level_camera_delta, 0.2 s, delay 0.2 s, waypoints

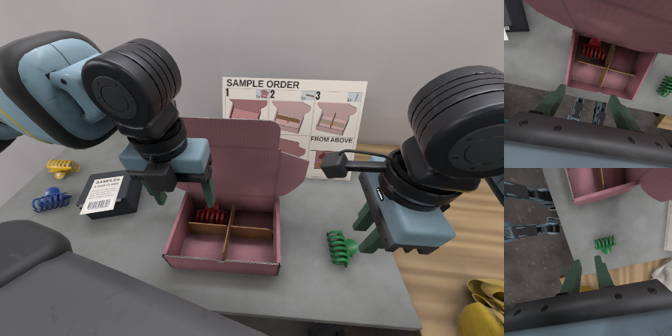R 177 302 146, 0 100 1, 8 -1 100, 25. L -119 300 215, 1 100 1, 100 -1 -7, 80. Base. Head 19 46. Camera 1339, 0 72 70, 100 0 0

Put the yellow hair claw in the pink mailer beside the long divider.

R499500500500500500500 L499500500500500500500 B472557501 E499500
